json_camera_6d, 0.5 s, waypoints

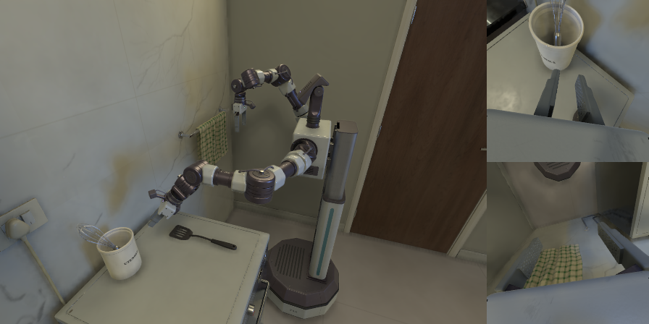R -16 -204 1305, 1 88 48, -33 46 -83, 104. L -365 239 901, -69 69 22, -15 -44 89, 29. Camera 1683, -1 -88 -48
{"right": {"position": [-0.016, -0.204, 1.305], "rotation": [0.943, 0.149, -0.296, -0.331, 0.457, -0.825], "gripper": 0.104}, "left": {"position": [-0.365, 0.239, 0.901], "rotation": [-0.706, -0.582, -0.404, -0.149, -0.437, 0.887], "gripper": 0.029}}

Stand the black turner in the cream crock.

{"right": {"position": [-0.015, -0.204, 1.304], "rotation": [0.944, 0.150, -0.295, -0.331, 0.456, -0.826], "gripper": 0.104}, "left": {"position": [-0.254, 0.271, 0.992], "rotation": [-0.951, -0.308, 0.038, 0.180, -0.450, 0.874], "gripper": 0.029}}
